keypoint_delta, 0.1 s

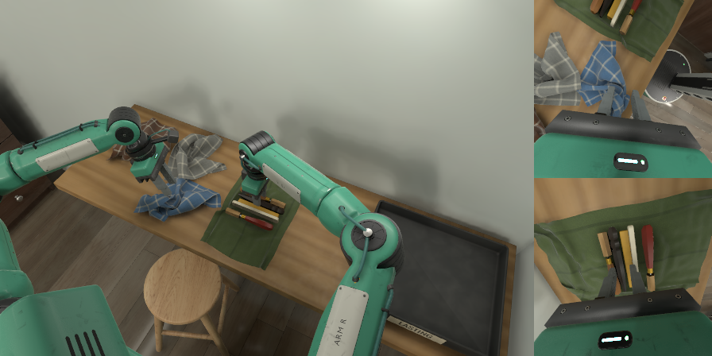R -19 874 580, 1 100 -1, -43 0 -90, 25. L -263 806 573, 32 94 -15, -13 -11 -99, 31. Base. Camera 927, 0 80 60, 100 0 0

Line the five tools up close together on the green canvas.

R511503524504500506500501497 L500500500 B500500500
